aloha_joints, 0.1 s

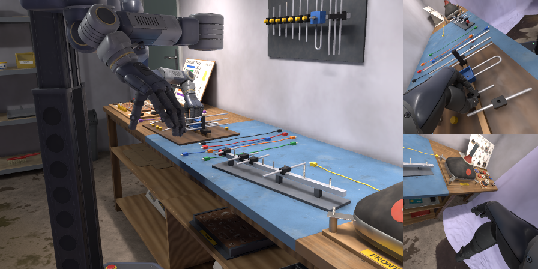R joints 5 88 87 124 -55 -104 -103, 291 -459 264, 0 0 -100, 94 -34 0, 96, tips 15 -12 123, 21 106 124, 4 106 125, -13 107 122, -28 104 102. L joints 93 54 -54 38 73 -106 -113, 232 573 42, -12 -13 -98, -56 83 -4, 5, tips 15 -32 125, 16 -60 125, 6 -44 72, -10 -40 64, -21 -39 58. Torso joints 582. Base. Camera 464 -1270 452, -9 97 -24, 100 9 -4
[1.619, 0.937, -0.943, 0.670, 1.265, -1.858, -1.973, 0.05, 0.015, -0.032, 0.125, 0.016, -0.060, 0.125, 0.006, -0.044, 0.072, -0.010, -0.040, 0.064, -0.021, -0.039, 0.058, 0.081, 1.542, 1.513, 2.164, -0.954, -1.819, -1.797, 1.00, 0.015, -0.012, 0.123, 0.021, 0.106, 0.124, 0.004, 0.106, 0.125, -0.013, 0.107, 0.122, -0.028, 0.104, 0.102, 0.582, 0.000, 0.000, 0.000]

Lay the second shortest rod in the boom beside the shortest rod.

[1.628, 0.938, -0.939, 0.694, 1.268, -1.874, -1.958, 0.00, 0.016, -0.045, 0.121, 0.017, -0.049, 0.122, 0.006, -0.044, 0.069, -0.010, -0.040, 0.061, -0.020, -0.039, 0.055, 0.082, 1.542, 1.513, 2.164, -0.954, -1.819, -1.797, 1.00, 0.015, -0.012, 0.123, 0.021, 0.106, 0.124, 0.004, 0.106, 0.125, -0.013, 0.107, 0.122, -0.028, 0.104, 0.102, 0.582, 0.000, 0.000, 0.000]
